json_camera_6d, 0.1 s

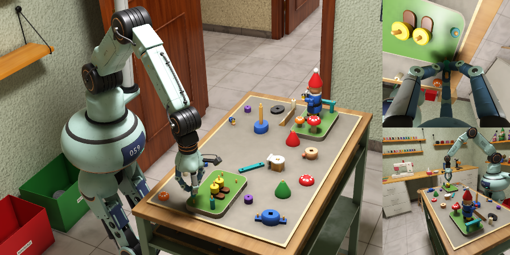R 4 194 1682, 9 85 52, -71 42 -57, 10, tips 0 -13 146, 13 7 146, -11 6 146. Base. Camera 1126, -9 -85 -52
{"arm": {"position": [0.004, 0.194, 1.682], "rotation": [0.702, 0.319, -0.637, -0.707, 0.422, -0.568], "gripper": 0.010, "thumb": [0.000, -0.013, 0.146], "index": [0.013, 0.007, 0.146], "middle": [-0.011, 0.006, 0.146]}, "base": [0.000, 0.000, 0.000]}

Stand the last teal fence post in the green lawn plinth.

{"arm": {"position": [0.004, 0.198, 1.686], "rotation": [0.702, 0.320, -0.636, -0.707, 0.420, -0.569], "gripper": 0.000, "thumb": [0.000, -0.002, 0.141], "index": [-0.001, 0.000, 0.138], "middle": [0.001, -0.002, 0.138]}, "base": [0.000, 0.000, 0.000]}
